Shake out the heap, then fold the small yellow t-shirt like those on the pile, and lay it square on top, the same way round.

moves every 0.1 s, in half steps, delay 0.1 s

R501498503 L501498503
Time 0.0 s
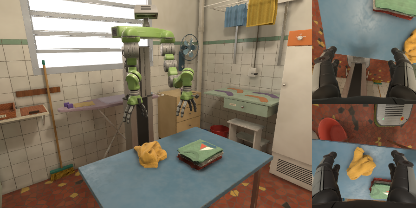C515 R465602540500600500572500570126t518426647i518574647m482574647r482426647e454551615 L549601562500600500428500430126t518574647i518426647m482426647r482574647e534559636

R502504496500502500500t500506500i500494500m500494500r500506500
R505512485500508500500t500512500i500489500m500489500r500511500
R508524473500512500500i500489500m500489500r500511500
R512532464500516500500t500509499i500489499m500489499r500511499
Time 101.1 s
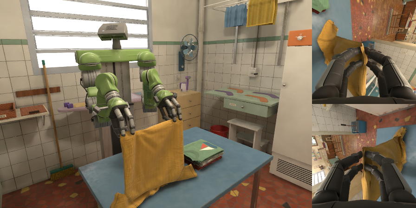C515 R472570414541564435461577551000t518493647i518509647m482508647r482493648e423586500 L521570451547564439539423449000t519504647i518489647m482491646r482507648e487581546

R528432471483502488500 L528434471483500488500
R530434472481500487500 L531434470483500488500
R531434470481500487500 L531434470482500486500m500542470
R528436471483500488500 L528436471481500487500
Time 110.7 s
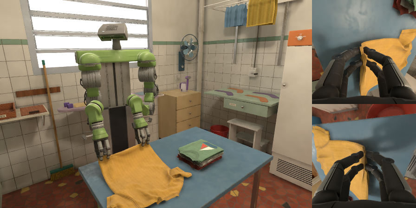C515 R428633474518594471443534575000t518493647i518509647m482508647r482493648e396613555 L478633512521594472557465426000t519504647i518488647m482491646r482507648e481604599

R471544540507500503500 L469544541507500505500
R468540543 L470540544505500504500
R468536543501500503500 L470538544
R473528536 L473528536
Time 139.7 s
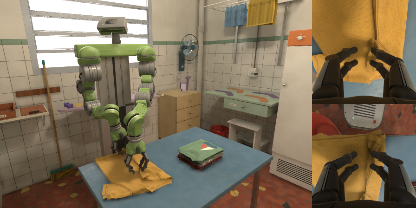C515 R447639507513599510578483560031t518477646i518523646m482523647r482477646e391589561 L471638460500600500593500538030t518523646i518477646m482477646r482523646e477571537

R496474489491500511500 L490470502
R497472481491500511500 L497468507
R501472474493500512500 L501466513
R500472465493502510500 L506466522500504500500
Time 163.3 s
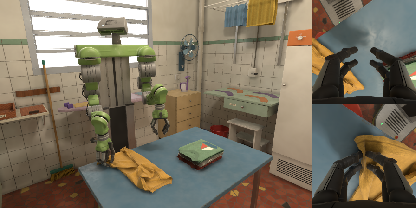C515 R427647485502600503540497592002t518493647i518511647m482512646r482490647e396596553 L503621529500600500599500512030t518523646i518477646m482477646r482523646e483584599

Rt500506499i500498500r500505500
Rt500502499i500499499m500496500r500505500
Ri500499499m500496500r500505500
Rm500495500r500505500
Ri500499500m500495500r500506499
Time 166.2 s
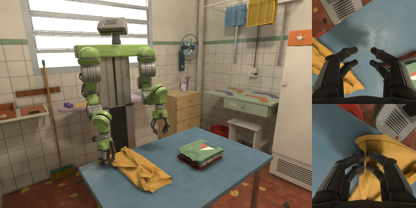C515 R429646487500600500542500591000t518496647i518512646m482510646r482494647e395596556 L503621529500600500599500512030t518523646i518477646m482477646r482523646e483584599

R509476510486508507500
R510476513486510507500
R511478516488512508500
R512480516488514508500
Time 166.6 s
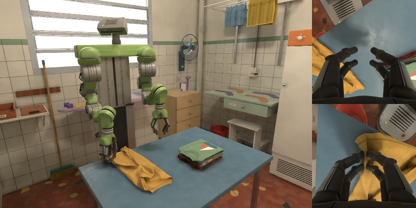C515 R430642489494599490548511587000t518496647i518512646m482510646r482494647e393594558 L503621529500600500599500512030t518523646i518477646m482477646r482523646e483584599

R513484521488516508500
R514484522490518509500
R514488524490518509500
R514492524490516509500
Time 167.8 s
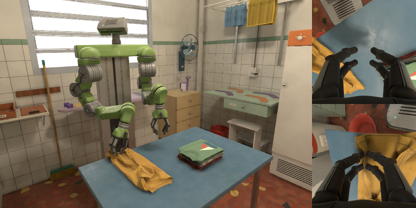C515 R438640500468591473567542561000t518496647i518512646m482510646r482494647e393591556 L503621529500600500599500512030t518523646i518477646m482477646r482523646e483584599

R506510507490508507500
R504510506492508508500
R502508505494506504500
R501506503495506502500
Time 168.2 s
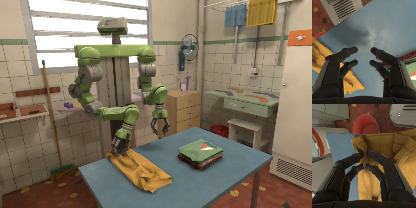C515 R439642501461587470568549555000t518496647i518512646m482509646r482494647e395591554 L503621529500600500599500512030t518523646i518477646m482477646r482523646e483584599

hold
hold
hold
hold
R499500502
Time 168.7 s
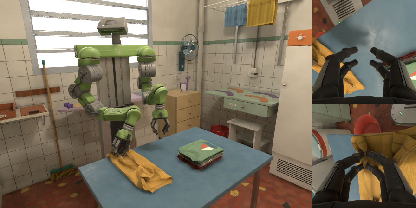C515 R440643501460587469569550552000t518496647i518512646m482509646r482494647e395591554 L503621529500600500599500512030t518523646i518477646m482477646r482523646e483584599

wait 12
R499498502503500499500t500529480i500459472m500460472r500541468
R497498501503500497500t500518488i500471483m500472483r500528481
R497498501504500495500t500497497i500494496m500496496r500502495
R497498501503500493500t501483500i500510500m500512500r500485499
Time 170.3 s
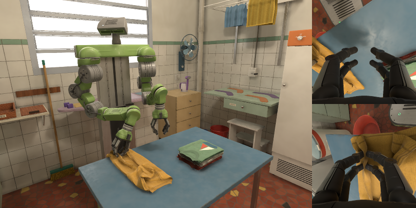C515 R439643501462588471570548554001t518494646i518511646m482509645r482493647e395591555 L503621529500600500599500512030t518523646i518477646m482477646r482523646e483584599

R497496501504500491500t501482500i500514501m500515501r500482500
R497498503505500493500t500483501i500516502m500518502r500481501
R497498503504500495500t500494500i500507501m500508501r500491501
R497498501504500495500m500502500r500498500
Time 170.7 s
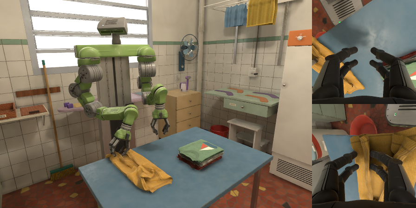C515 R439643501466591474572542555033t518475646i518524646m482525646r482475646e393591556 L503621529500600500599500512030t518523646i518477646m482477646r482523646e483584599

Rt500502500m500498500r500502500
hold
hold
hold
R500500504502500496500
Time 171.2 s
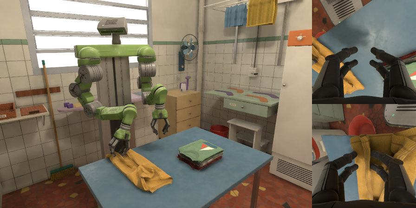C515 R439643501468591475573541556031t518477646i518523646m482523646r482477646e393591556 L503621529500600500599500512030t518523646i518477646m482477646r482523646e483584599

R502500510505500493500
R502500514509500491500
R503500517510500487500
R505502518511500485500
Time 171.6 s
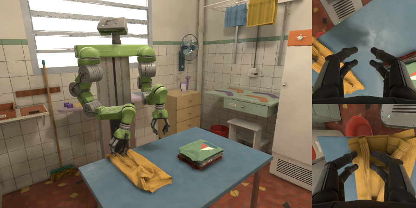C515 R440643504474594480575533557031t518477646i518523646m482523646r482477646e391590557 L503621529500600500599500512030t518523646i518477646m482477646r482523646e483584599

R505502518511500485500
R506502516510500487500
R506502516509500489500
R509502515507500488500
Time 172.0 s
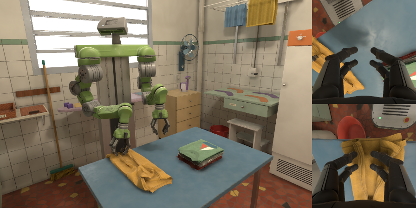C515 R442644507483598487577522559031t518477646i518523646m482523646r482477646e389590559 L503621529500600500599500512030t518523646i518477646m482477646r482523646e483584599

R509502515507500490500
R510500513506500492500
R512498512506500492500
R513492510506500492500
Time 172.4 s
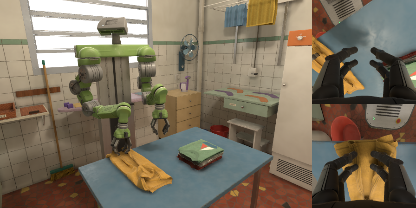C515 R444644510490599491579513560031t518477646i518523646m482523646r482477646e388590560 L503621529500600500599500512030t518523646i518477646m482477646r482523646e483584599

R512486507508500492500
R513480506507498494500
R514474502505494493500
R514466498505492493500e512500492
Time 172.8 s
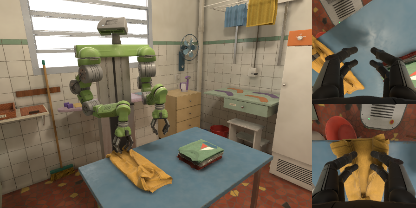C515 R447640511494600496578507562031t518477646i518523646m482523646r482477646e389588559 L503621529500600500599500512030t518523646i518477646m482477646r482523646e483584599

R511462490505492493500e517502490
R510460478504494495500e522496486
R508458466504492495500e526490481
R505460450503486497500
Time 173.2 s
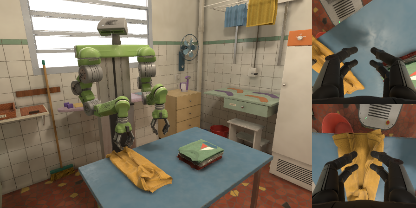C515 R450632507499600499575502567031t518477646i518523646m482523646r482477646e393587556 L503621529500600500599500512030t518523646i518477646m482477646r482523646e483584599

R500464436501478498500
R495466421501474498500
R494468410500472500500
R490470399500470500500
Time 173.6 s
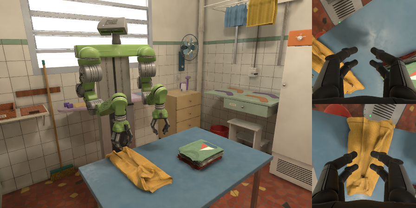C515 R449624489500600501560500580031t518477646i518523646m482523646r482477646e402585547 L503621529500600500599500512030t518523646i518477646m482477646r482523646e483584599

R489472397498472499500
R489478412498476499500
R491484435497482501500
R496490465
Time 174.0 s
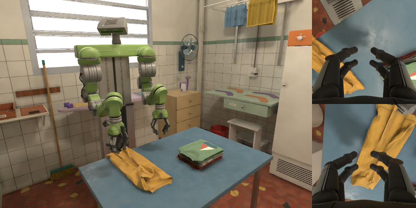C515 R447621473500600501547499588031t518477646i518523646m482523646r482477646e408582534 L503621529500600500599500512030t518523646i518477646m482477646r482523646e483584599

hold
hold
hold
hold
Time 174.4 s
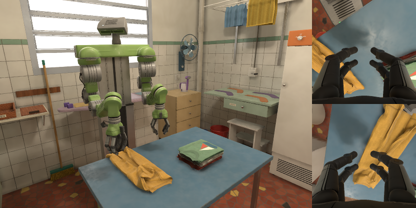C515 R447620471500600500547500588031t518477646i518523646m482523646r482477646e409582533 L503621529500600500599500512030t518523646i518477646m482477646r482523646e483584599

hold
hold
R501500503
R501500503
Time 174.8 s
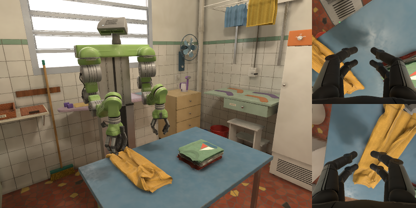C515 R447620471500600500547500588031t518477646i518523646m482523646r482477646e409582533 L503621529500600500599500512030t518523646i518477646m482477646r482523646e483584599

hold
hold
R502498501 B500500499
R505498502500498500500 B500500497
R512500503500496500500 B500500493
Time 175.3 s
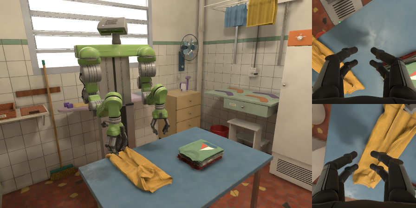C515 R447620471500600500547500589031t518477646i518523646m482523646r482477646e409582533 L503621529500600500599500512030t518523646i518477646m482477646r482523646e483584599

R517500505500496500500 B500500490
R524498506498494499500 B500500486
R528498506498492499500 B500500484
R532500507500492500500 B500500481
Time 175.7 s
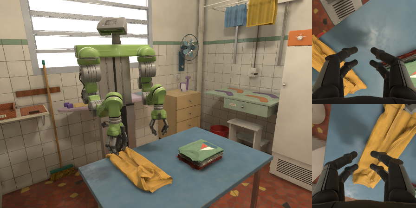C515 R448620471500600499546501589031t518477646i518523646m482523646r482477646e408582533 L500621526500600500600500508030t518523646i518477646m482477646r482523646e483584597

R536498507500492500500 B500500479
R538498508501492498500 B500500477
R540498509501492498500 B500500477
R540500509500490500500 B500500477
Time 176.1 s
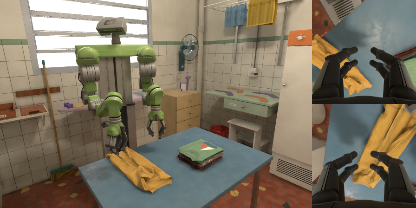C515 R448620471500600500546500589031t518477646i518523646m482523646r482477646e408581533 L495621521500600500600500501030t518523646i518477646m482477646r482523646e483584594

R538498508498490499500 B500500477
R535498509500492500500 B500500478
R534498508500492500500 B500500480
R532498507500492500500 B500500482
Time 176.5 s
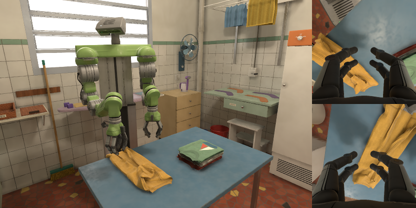C515 R448620471499600500546501589031t518477646i518523646m482523646r482477646e408581533 L490621517500600500600500495030t518523646i518477646m482477646r482523646e483584590

R525500507501494498500 B500500484
R520500504501496498500 B500500487
R514498504498496499500 B500500491
R507498503 B500500495
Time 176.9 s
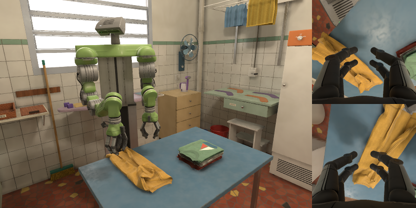C515 R447620471500600500546500589031t518477646i518523646m482523646r482477646e407581533 L488621515500600500600500492030t518523646i518477646m482477646r482523646e482584588

hold
hold
R494502513498490499500t500498500i500502500m500502500r500498500 L489502504498506499500t500502500i500498500m500499500r500502500
R490506524499480497500t500492500i500507500m500508500r500492500e485506524 L477506507496514500500t500507500i500492500m500493500r500507500
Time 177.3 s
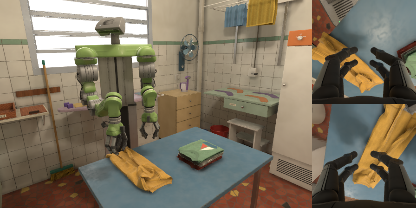C515 R447621472500600499544501590031t518477646i518524646m482523646r482477646e407581534 L487621515500600499600500490031t518523646i518477646m482476646r482523646e482584588

R484512537497470497500t500487500i500512500m500513500r500487500e474502539 L465510511494522499500t500513500i500487500m500488500r500513500
R480512541497466497500 L460512511494526499500m500489500
R478514545497462497500i500507500 L456514511494528499500
R479514543498460495500 L456514511493530501500t500502500
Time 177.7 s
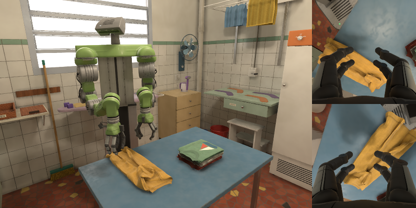C515 R443623481504600497518502598055t518464646i518535646m482535646r482465646e401584542 L478624517500600495595499470055t518536646i518465646m482465646r482535646e482588592

R481516544498460495500 L457514509493530501500
R481516544498462495500 L458514510494528499500
R480516546497462497500 L458512512494528499500
R478516545497462497500 L458512512493528501500
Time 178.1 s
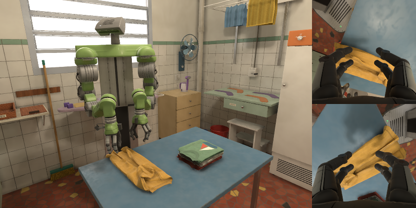C515 R439627489508600496491504599056t518464646i518536646m482536646r482464646e395589551 L469627519498599490587496451056t518536646i518464646m482465646r482536646e483593595

R480514546498460495500 L458514512491528500500
R480514546498460495500 L456514511491528500500
R479516543497462497500 L456514511493530501500
R479516543497462497500 L457514509494530499500
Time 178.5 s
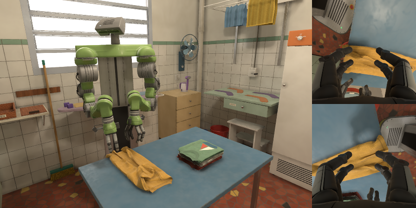C515 R436630497512599497467507594056t518464646i518536646m482536646r482464646e389593560 L461630521496599485577494437056t518536646i518464646m482465646r482536646e484597598

R481516544498462495500 L458514510494528499500
R481514542498462495500 L460512511493528501500
R485512535499468497500 L466510509495522502500
R489508526498478499500 L475508507496516500500
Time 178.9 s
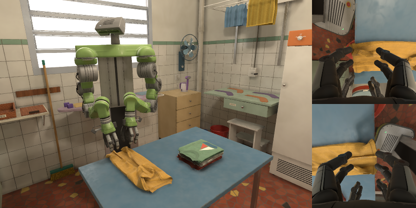C515 R432633506516599499442510581056t518464646i518536646m482536646r482464646e384596568 L452633523493598482563490423056t518536646i518464646m482465646r482536646e485600599

R494504515500488500500 L488504503
R498502505 L495500502499504502500
L499500502
L501500503500500500500
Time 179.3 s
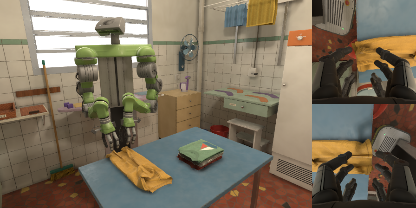C515 R431633507516599499439510579056t518464646i518536646m482536646r482464646e383596570 L451633523492598481560490421056t518536646i518464646m482465646r482536646e486600600

hold
hold
R497508503 L496508500
R494516504 L488518501
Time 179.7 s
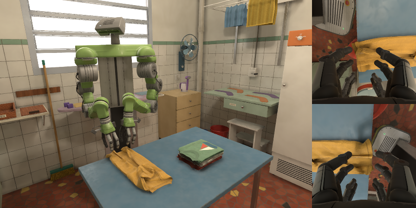C515 R431634508516599500439510579056t518464646i518536646m482536646r482464646e383596570 L451634523493598481561489421056t518536646i518464646m482465646r482536646e486600600

R491526505 L484526502
R489530504 L484530502
R492532503 L487532501
R495532502 L490534502
